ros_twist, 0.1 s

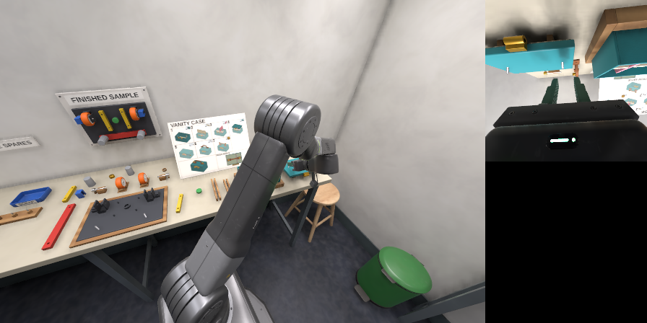R 350 -585 100, 81 -14 -58, 17 99 1, 30. Base. Camera -94 -46 613, 69 -38 -61, -48 -87 0

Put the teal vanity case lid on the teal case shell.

twist: {linear: {x: 0.011, y: -0.015, z: -0.014}, angular: {x: 0.00, y: 0.00, z: 0.00}}
gripper: {position: 0.030}
cmd_vel: {linear: {x: 0.000, y: 0.000}, angular: {z: 0.00}}
